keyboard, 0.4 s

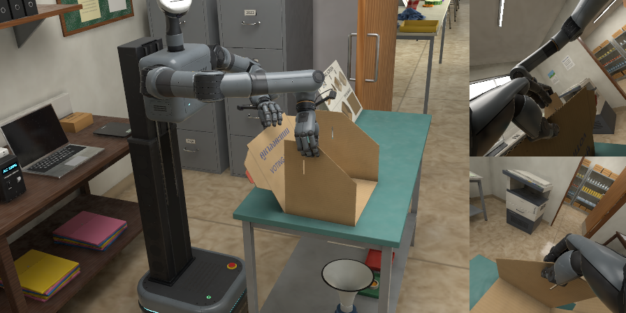R 218 685 1499, 23 97 -10, -41 1 -91, 0, tips 16 41 123, 24 54 124, 6 54 124, -13 53 121. L 83 684 1746, 10 64 -76, -21 76 61, 43, tips 16 -17 123, 26 -77 125, 6 -77 125, -15 -77 121. Base. Camera 937, -3 41 91, 100 7 0

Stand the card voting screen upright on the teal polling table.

L> d26 r7 s10 i7 q9 j9 x3
